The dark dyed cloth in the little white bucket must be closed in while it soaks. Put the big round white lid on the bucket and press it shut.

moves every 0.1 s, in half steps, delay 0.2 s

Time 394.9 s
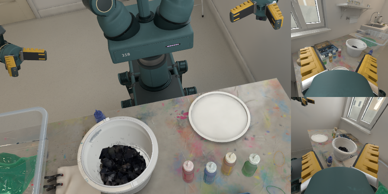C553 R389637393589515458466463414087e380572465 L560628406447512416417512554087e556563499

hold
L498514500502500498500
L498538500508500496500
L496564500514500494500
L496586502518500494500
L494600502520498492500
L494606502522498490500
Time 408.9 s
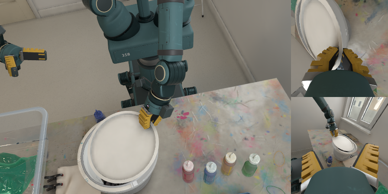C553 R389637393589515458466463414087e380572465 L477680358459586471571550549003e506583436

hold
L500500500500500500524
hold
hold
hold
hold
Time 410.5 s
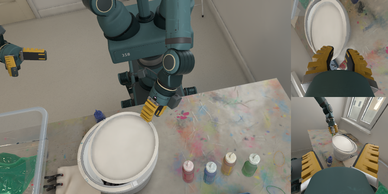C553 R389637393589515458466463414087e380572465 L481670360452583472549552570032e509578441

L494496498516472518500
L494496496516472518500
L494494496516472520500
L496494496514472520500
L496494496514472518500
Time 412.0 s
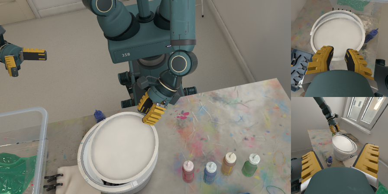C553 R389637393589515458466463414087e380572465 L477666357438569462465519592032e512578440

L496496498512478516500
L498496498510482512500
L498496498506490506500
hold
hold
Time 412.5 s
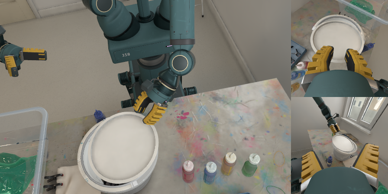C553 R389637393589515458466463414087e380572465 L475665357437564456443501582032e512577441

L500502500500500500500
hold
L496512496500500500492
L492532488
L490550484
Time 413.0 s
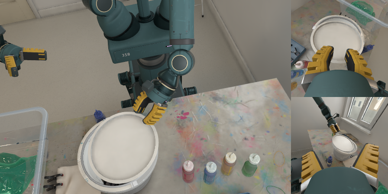C553 R389637393589515458466463414087e380572465 L475665356437564456443500582032e512578441

L490554484
L494546488
L498536494
L500530498e492518486
L500528500
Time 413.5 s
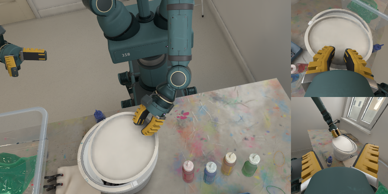C553 R389637393589515458466463414087e380572465 L473678353437564456443500582025e511586432

L496520498
L492510494
L486506492
L482506490
L482506490
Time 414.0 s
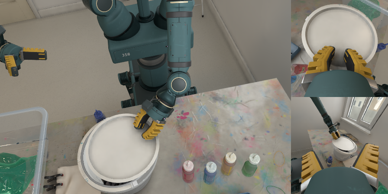C553 R389637393589515458466463414087e380572465 L472681352437564456443500582026e509589430

L484506492
L484506492
L482506490
L478498488
L470478482
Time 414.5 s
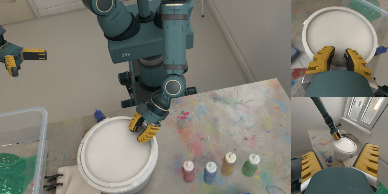C553 R389637393589515458466463414087e380572465 L468682350437565456443500582026e507590429

L456474474
L440486464
L438498462
L446500468
L468500482
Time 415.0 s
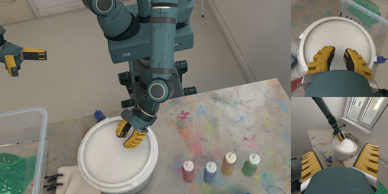C553 R389638393589515458466463414087e380572465 L455679342437565457443500582025e499595428

hold
L498500498
hold
hold
L494514496e490510498
L490524492
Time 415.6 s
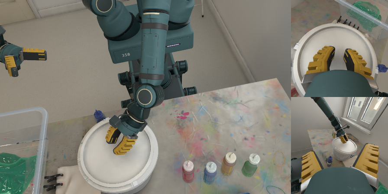C553 R389637393589515458466463414087e380572465 L451679339437564456443500582025e496597427

L490524494
L496516496
L500510500
L500508500
L500512500
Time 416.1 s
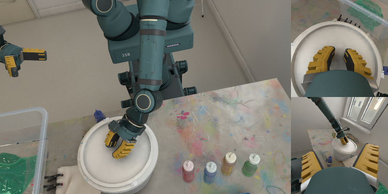C553 R389637393589515458466463414087e380572465 L450683338437564456443500582025e495601425

L500516500
L500520500
L502522500
L502524500
hold
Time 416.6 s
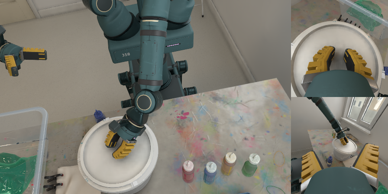C553 R389637394589515458466463414087e380572465 L450683338437564456443500582025e495601425

hold
L500502500
L502478500502500498540
L510448506500500500540
L522424514498500500540
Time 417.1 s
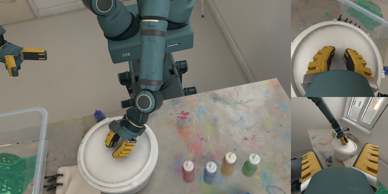C553 R389638393589515458466463414087e380572465 L450683338437564456443500582026e495601425

L540428528500500500540e522438538
L556440538500500502536e534436540
L568448546
L572450548498500502500
L570456546
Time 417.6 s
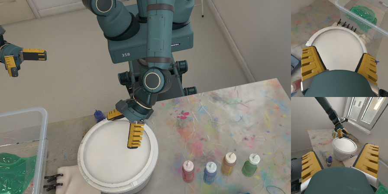C553 R389638393589515458466463414087e380572465 L461665346437563455443500582087e503584435

L564462542500500502500
L550470534
L536476524
L518488512
hold
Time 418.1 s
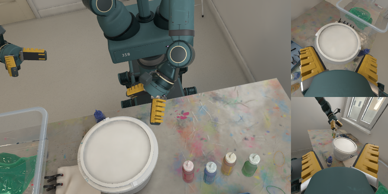C553 R389637393589515458466463414087e380572465 L476655356436562455442500582087e514574445

hold
hold
hold
hold
hold
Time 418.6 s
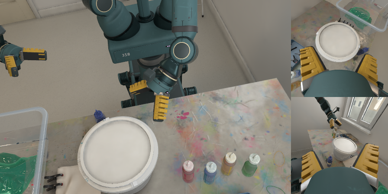C553 R389637393589515458466463414087e380572465 L477655357436562455443500582087e515573446

hold
hold
hold
hold
hold
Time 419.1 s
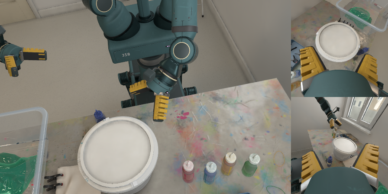C553 R389637393589515458466463414087e380572465 L477655357436562455443500582087e515573445

hold
hold
hold
hold
hold
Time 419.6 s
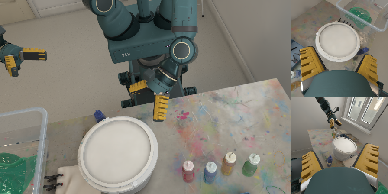C553 R389637393589515458466463414087e380572465 L476655357436562455443500582087e515573445

done
